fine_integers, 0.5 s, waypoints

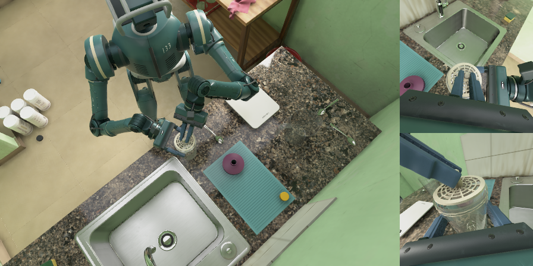R 495 32 1054, 59 76 -27, 79 -61 -1, 78. L 492 35 1131, 55 -45 -71, -64 -77 0, 13. Base. Camera 819 43 2074, -33 5 -94, 27 96 -4
49493,3233,105380,-19322,-9412,-14607,7788,49197,3485,113086,25236,-9077,10486,1278,0,0,0

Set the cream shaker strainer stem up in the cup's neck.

49477,3233,105411,-19313,-9410,-14615,6438,49171,3526,111090,25241,-9080,10495,0,2,-6,4
